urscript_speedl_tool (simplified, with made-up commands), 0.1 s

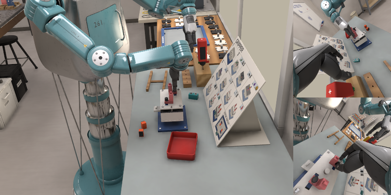R 58 656 1192, -6 100 3, 3 -3 100, 9, tips 15 30 125, 16 64 125, 7 44 74. L 146 580 1407, 0 100 0, -14 0 99, 37, tips 15 -11 124, 15 -82 126, 6 -44 75. Base. Camera 1599, -4 51 86, 100 9 0

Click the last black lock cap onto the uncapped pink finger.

right: speedl(in_tool([-0.009, -0.003, -0.006, 0.00, 0.00, 0.00]), a=5)
right: rq_move(235)
right: set_thumb([0.000, 0.021, 0.000])
right: set_index([0.000, 0.000, 0.000])
right: set_middle([0.000, 0.000, 0.000])
left: speedl(in_tool([0.000, 0.000, 0.000, 0.00, 0.00, 0.00]), a=5)
left: rq_move(157)
left: set_thumb([0.000, 0.000, 0.000])
left: set_index([0.000, 0.000, 0.000])
left: set_middle([0.000, 0.000, 0.000])
set_base([0.000, 0.000, 0.00])
